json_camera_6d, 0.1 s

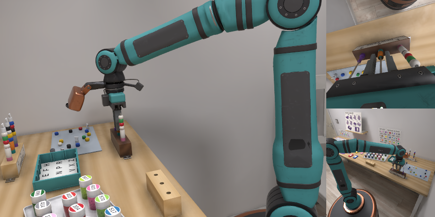R -157 59 985, 5 97 25, 33 22 -92, 27. Base. Camera 379, -6 -97 -25
{"arm": {"position": [-0.157, 0.059, 0.985], "rotation": [0.942, -0.130, 0.308, 0.331, 0.218, -0.918], "gripper": 0.027}, "base": [0.000, 0.000, 0.000]}

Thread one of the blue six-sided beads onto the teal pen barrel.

{"arm": {"position": [-0.159, 0.022, 0.976], "rotation": [0.942, -0.130, 0.308, 0.331, 0.218, -0.918], "gripper": 0.027}, "base": [0.000, 0.000, 0.000]}
